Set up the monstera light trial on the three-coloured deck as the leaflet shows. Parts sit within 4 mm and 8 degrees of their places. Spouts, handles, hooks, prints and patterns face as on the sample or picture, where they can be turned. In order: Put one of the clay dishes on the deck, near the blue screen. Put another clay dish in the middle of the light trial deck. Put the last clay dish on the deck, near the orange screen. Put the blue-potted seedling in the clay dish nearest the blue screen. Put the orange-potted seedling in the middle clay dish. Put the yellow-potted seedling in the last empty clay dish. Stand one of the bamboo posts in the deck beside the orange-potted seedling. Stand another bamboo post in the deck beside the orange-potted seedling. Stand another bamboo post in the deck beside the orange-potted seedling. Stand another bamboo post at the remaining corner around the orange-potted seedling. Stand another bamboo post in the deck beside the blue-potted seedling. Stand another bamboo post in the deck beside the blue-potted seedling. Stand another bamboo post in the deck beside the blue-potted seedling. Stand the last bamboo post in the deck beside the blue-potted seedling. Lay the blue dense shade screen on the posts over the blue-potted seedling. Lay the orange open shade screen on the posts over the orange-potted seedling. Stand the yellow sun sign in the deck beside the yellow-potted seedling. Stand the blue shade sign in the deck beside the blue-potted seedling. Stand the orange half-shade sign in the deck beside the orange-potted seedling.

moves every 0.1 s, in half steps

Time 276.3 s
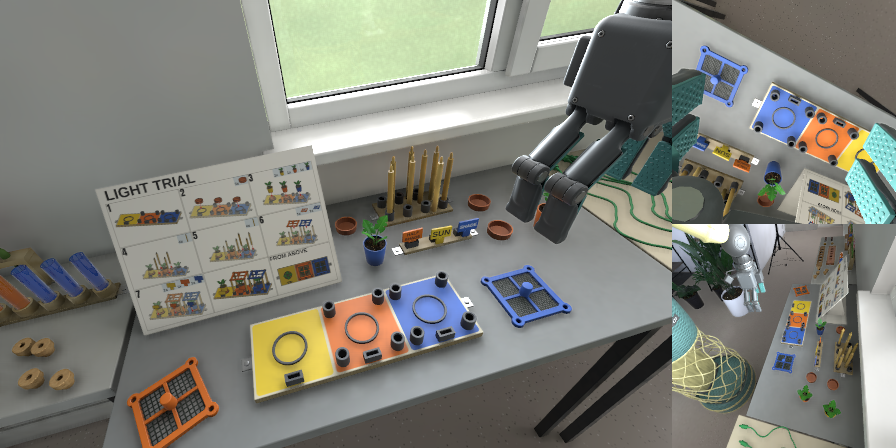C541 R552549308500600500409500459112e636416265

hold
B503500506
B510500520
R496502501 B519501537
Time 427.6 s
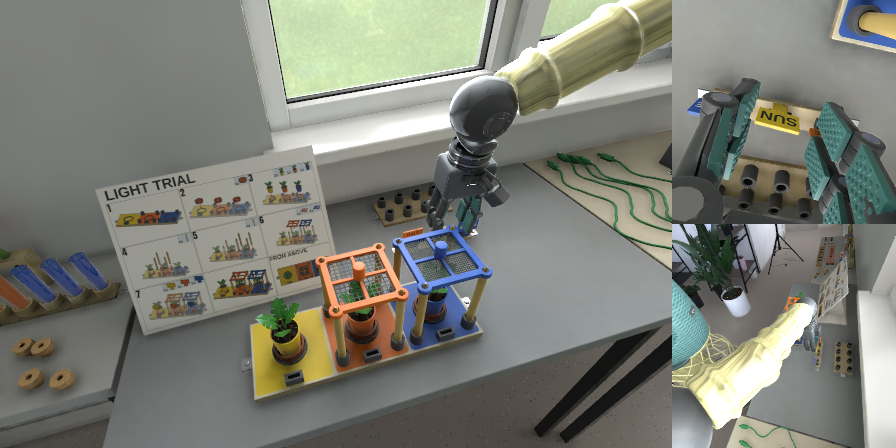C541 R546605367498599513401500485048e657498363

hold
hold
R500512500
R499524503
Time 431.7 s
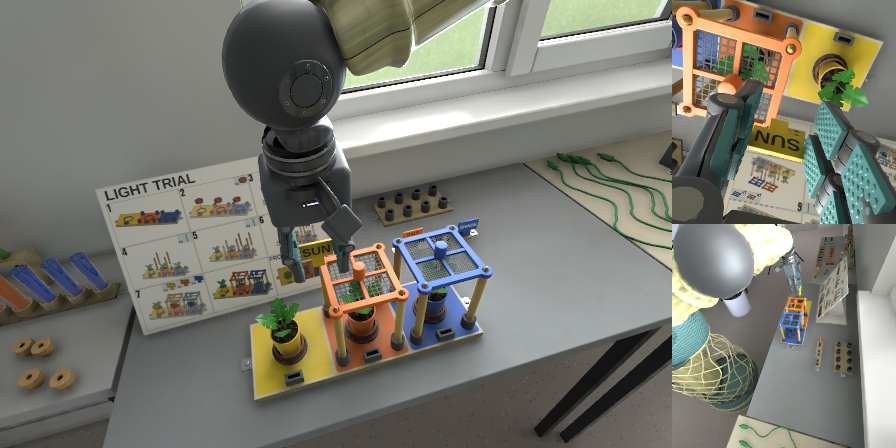C541 R487573318498599513402500479043e598480345

R450538418500498500500e427516469
R455560429498496501500e432528473
R466582446e439540480
R477594462e449548488
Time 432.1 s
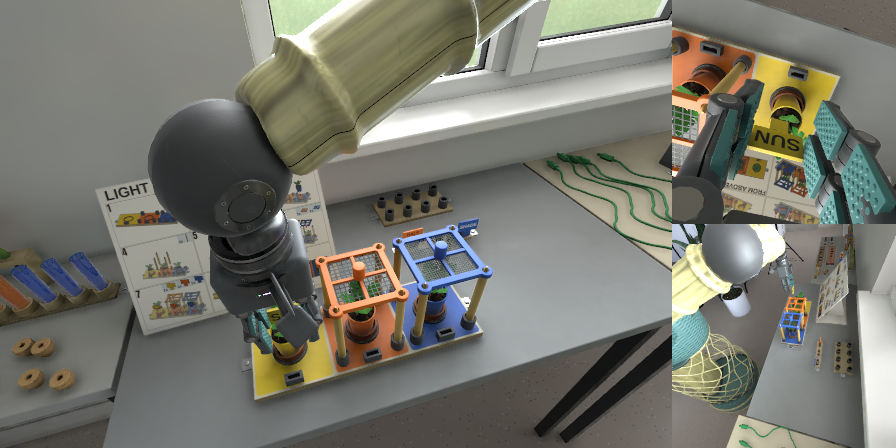C541 R477585302497599513403500477043e582485339

R487596477500498500500e460550493
R491590487e470550498
R497568492e481538500
R501544497e491524501
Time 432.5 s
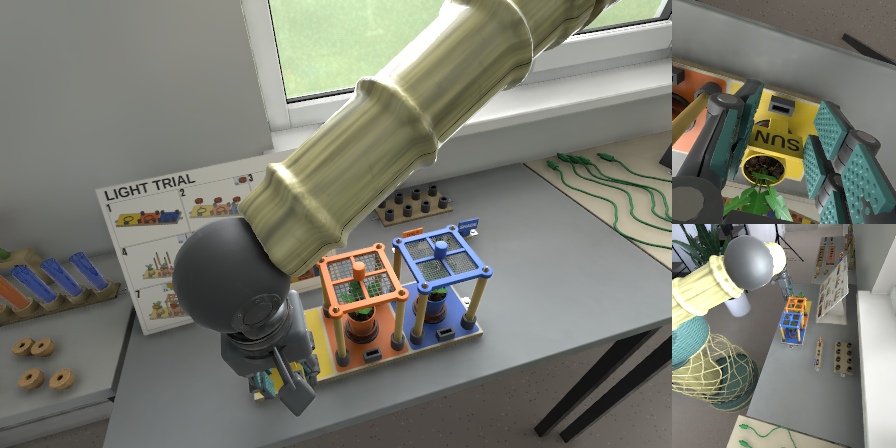C541 R475604298498599513403501477043e575495338

R501518502
hold
hold
hold
R499508498501500502500
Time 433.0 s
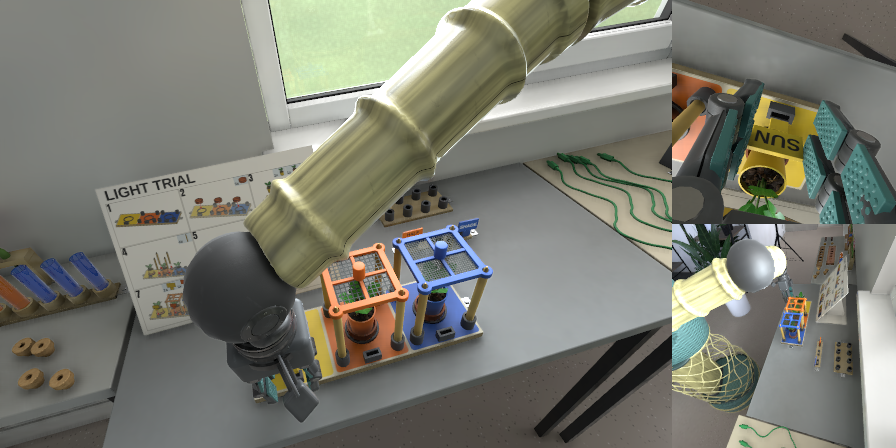C541 R475607298497599513403500477043e574497338

R501514497
R501516497
R500514500
R500508500
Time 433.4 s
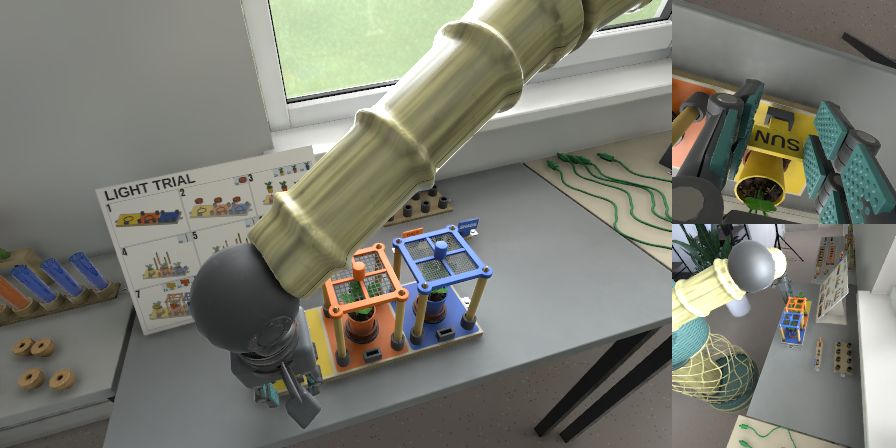C541 R475610298497599513403500477043e574498337

hold
hold
R502506499
R502512499
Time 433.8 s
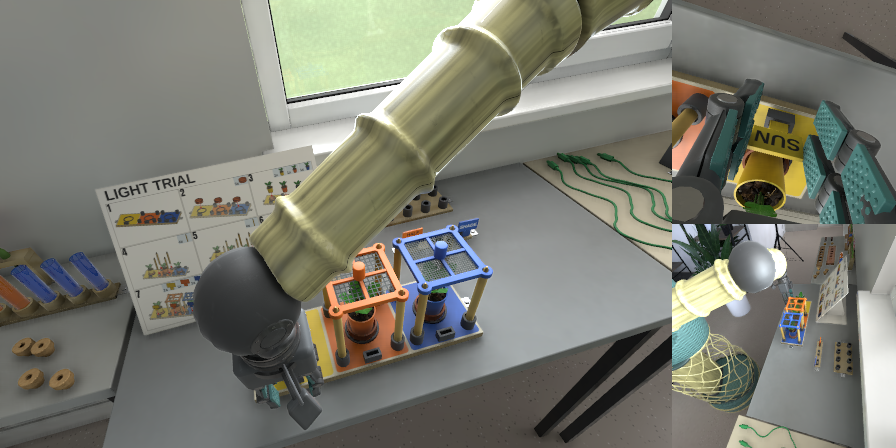C541 R475611298497599513403500477043e573498337

R499514498
R500512500e497514502
R500508500
hold
